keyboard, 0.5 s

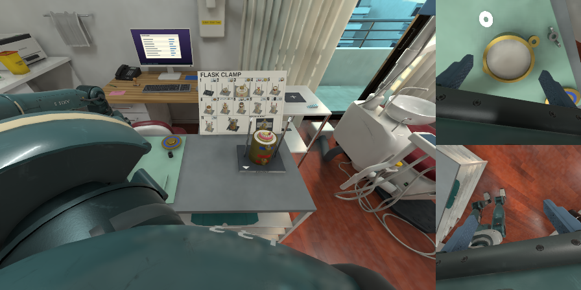R 456 60 -30, 0 100 0, 74 0 -67, 110. L -417 456 479, 0 100 0, 70 0 71, 110. Base. Head 42 45. Camera 536, 0 71 71, 100 0 0

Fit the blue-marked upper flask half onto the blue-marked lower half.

L> d1 f25
